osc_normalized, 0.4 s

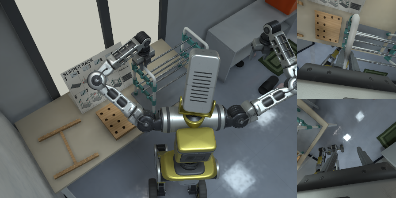R 379 -393 409, 0 0 -100, 0 -100 0, 64. L 361 219 386, 0 0 -100, 56 -83 0, 15. Base. Camera -584 242 1573, 53 -3 -85, -5 -100 0

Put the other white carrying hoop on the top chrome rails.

[0.000, 0.000, 0.000, 0.000, 0.000, 0.000, -0.16, -0.005, -0.003, -0.049, 0.000, 0.000, 0.000, 1.00, 0.000, 0.000, 0.000]
